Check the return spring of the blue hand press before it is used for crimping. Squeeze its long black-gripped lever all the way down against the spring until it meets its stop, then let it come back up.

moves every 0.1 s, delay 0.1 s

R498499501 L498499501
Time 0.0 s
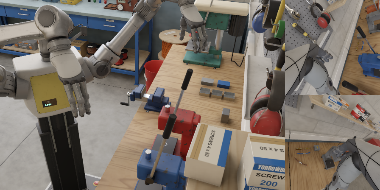C535 R451626425500600500548500412104t509490633i525612635m507613635r489613631e356606468 L542626522500600500452500588103t509510633i525388635m507387635r489387631e500620613

R500501501501500498500t501503501i500497501m500496500r500496500
R504503501503499496500t501507501i500493501m500493500r500493500
R508507500506498493500t502510500i500490500m500490500r500490500
R513510498508497491500t502510500i500490499m500490500r500490500
R516513497510497489500t502509500i500491499m500489500r500490500
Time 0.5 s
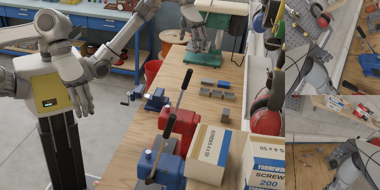C535 R454628425506600506549502413088t510499634i525602636m506604635r489604631e355607466 L542626522500600500452500588103t509510633i525388635m507387635r489387631e500620613

R520515496511497486500t501504500i500496500m500495500r500495500
R521516495512496485500t501504500i500495500m500495500r500495500
R521517495512496485500t500499500i500499500m500499500
R522518495512496485500t500510500i500493500m500496500e503521481
R522518495512496484500t500501500i500499500m500499500e503522481
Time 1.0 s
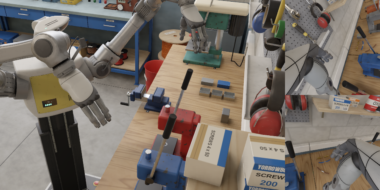C535 R466637424527592527556508417073t511506634i525595635m506595635r489595631e356616457 L542626522500600500452500588103t509510633i525388635m507387635r489387631e500620613

R522518495513496484500t500504500i500497500m500498500
R522519495513497485500t500498500i500502500m500501500
R522519495512497485500m500501500
R523519496512496485500m500501500
R523519497513496484500
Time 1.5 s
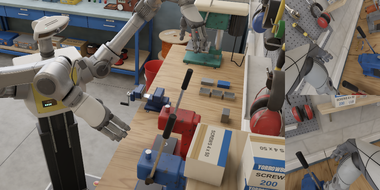C535 R480646422546574548564510424068t512509634i525593635m506594635r489594631e358628448 L542626522500600500452500588103t509510633i525388635m507387635r489387631e500620613

R523519497513496484500
R523519498512497485500m500499500
R524518499512497485500
R525518502513496485500e521537492
R524517503513496485500e523540493
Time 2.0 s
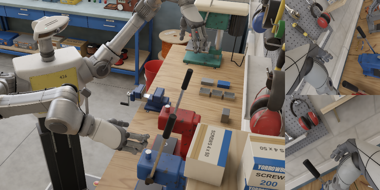C535 R494654422558548566571510431069t512509634i525593635m506594635r489594631e364646440 L542626522500600500452500588103t509510633i525388635m507387635r489387631e500620613

R524516505512496485500
R525516507512497485500
R525514510513497485500
R524512514513496485500
R524509520511497487500
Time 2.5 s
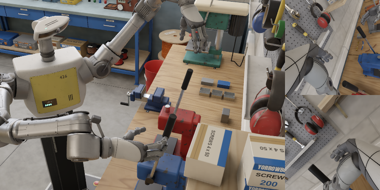C535 R508661426561516578578506438068t512509634i525593635m506593635r489594631e376667438 L542626522500600500452500588103t509510633i525388635m507387635r489387631e500621613

R526506528508498490500
R525502533504499494500e522510511
R523500536
R518498533
R512499530
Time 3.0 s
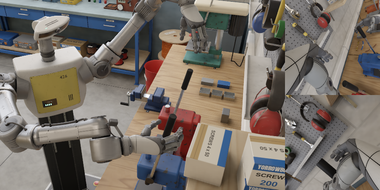C535 R521663441559501580580502441068t512509634i525593635m506593635r489594631e386677442 L543626522500600500452500588103t509510633i525388635m507387635r489387631e500620613

R507499524
R502499517
R499498511 L497499500
hold
hold
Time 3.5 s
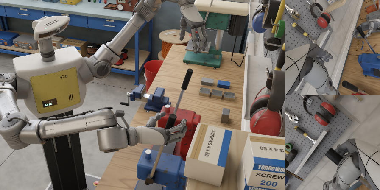C535 R524663450560501580580502440068t512509634i525593635m506593635r489594631e387674443 L542626522500600500452500588103t509510633i525388635m507387635r489387631e500620613

hold
R498499501
hold
R497498501
R495498502
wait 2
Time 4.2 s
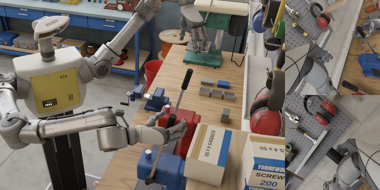C535 R524663450560501580580502440068t512509634i525593635m506593635r489594631e387673443 L542626522500600500452500588103t509510633i525388635m507387635r489387631e500620613

hold
hold
R496498502500499499500t500502500i500497500m500497500r500497500
R493498502t501505500i500493500m500494500r500494500
R490497503500498498500t501508500i500490500m500491500r500491500
R486496504499498496500t502510500i500490500m500490500r500490500
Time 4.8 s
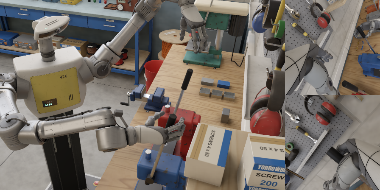C535 R523663450559501581581502441061t512512634i525588635m506589635r489590631e386674442 L543626522500600500452500588103t509510633i525388635m507387635r489387631e500620613

R481496506498497495500t502510500i500490500m500489500r500489500
R476497508497495494500t502510500i500501500m500489500r500489500
R469497511497493492500t502510500i500503500m500489500r500489500
R462498513496492489500t502510500m500495500r500495500e480534491
R454500516495490487500t501503500m500495500r500495500
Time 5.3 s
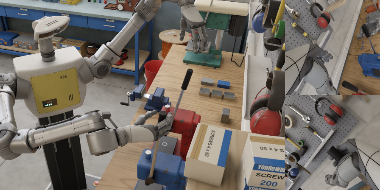C535 R512662454552498585585491448036t515527634i525587635m506572636r489573631e379682438 L542626522500600500452500588103t509510633i525388635m507387635r489387631e500620613

R447503517494488486500t501503500i500499500
R445508518492488485500t500503499i500497500m500498499r500502500
R446512517492488485500t501514496i499490499m500497498r500503500
R447516517491488485500t502526490i499483497m500494497e484548506
R449520517491487486500t503530486i499480496m500492496r500497499
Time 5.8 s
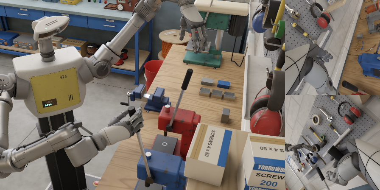C535 R485666461535498594587464467020t517539632i525582635m506567634r489573632e365705435 L542626522500600500452500588103t509510633i525388635m507387635r489387631e500620613

R450524516490488486500t501520490i499486497r500496499
R452527515489488486500t500511496i499489498m500493499r500495499
R454531513489489486500t498503501i499493499
R456534512489489487500t497498503i500496499m500497501
R459538512488489487500t495473510i501500503m500511504r500501501e490528512
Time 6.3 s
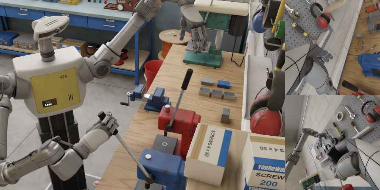C535 R460680468518509598579439491000t521561624i524569633m506557631r489568630e356726440 L542626522500600500452500588103t509510633i525388635m507387635r489387631e500620613

R462540511487490487500t495472510
R465543509486491487500i501499503
R468545508486491487500
R471548507486491488500
R474550506486492488500i500497499e494514509
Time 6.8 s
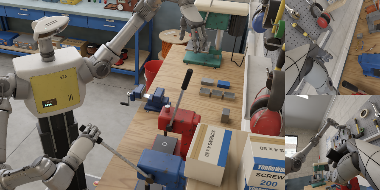C535 R442702472508529595562424518020t516533634i525570637m506568635r489569631e349739446 L542626522500600500452500588103t509510633i525388635m507387635r489387631e500620613

R478551505485493488500i500497499
R482552503484494488500
R486553502484495488500i499498499
R489552501484496489500
R493548500486496490500
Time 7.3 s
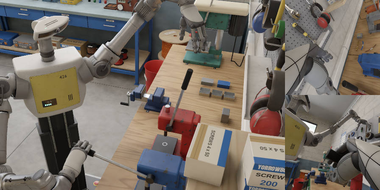C535 R433730473508551586541420544020t516532634i525569636m506568635r489569631e346747451 L542626522500600500452500588103t509510633i525388635m507387635r489387631e500620613

R496541499487497491500i500498499
R498532499490498493500
R498523499493499495500e501501501
R499512499496499498500
R498504500498500499500
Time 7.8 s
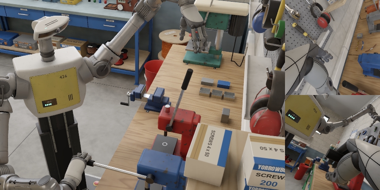C535 R432748472512564576529424559020t516532634i525569635m506568635r489569631e346752455 L542626522500600500452500588103t509510633i525388635m507387635r489387631e500620613

Ri499497500
hold
R499500500
R499502500
R499504500
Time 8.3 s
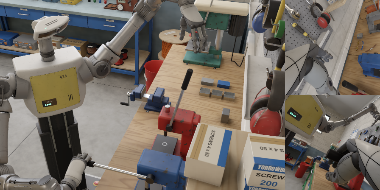C535 R432749472513565575529425560020t516532634i525569636m506568635r489569631e345751455 L542626522500600500452500588103t509510633i525388635m507387635r489387631e500620613

R499505499
R499505499
R499505500
R499505500
R499505500
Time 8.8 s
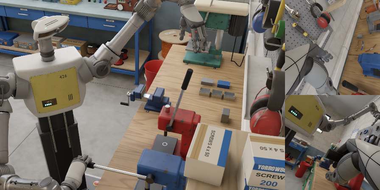C535 R432752472513565575529425560020t516532634i525569636m506568635r489569631e345752455 L542626522500600500452500588103t509510633i525388635m507387635r489387631e500620613

R499505500i500497499
R499505500
R499506500
R500507500
R499499500500500500500i499496499r500497500
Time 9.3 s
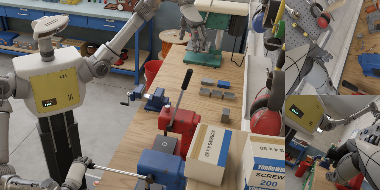C535 R432753472513565575528425560021t516532634i525570635m506568635r489572632e346753456 L542625522500600500452500588103t509510633i525388635m507387635r489387631e500620613

hold
R499500500501500501500i499495499r499496499
hold
hold
hold
